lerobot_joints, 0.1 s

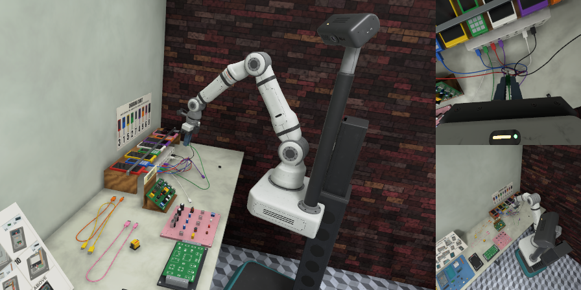R joints 0 29 107 0 33 -3, 611 2 974, 18 0 -98, 5 -100 1, 9. Torso joints 532. Base. Camera -156 1207 1549, 40 -84 -37, -87 -47 12
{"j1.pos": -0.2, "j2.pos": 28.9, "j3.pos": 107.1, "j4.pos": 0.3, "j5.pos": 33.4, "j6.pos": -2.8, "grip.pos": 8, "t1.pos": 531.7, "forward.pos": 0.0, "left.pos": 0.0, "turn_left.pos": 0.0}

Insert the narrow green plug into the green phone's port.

{"j1.pos": -3.4, "j2.pos": 36.2, "j3.pos": 97.8, "j4.pos": 3.5, "j5.pos": 35.1, "j6.pos": -15.0, "grip.pos": 0, "t1.pos": 531.7, "forward.pos": 0.0, "left.pos": 0.0, "turn_left.pos": 0.0}
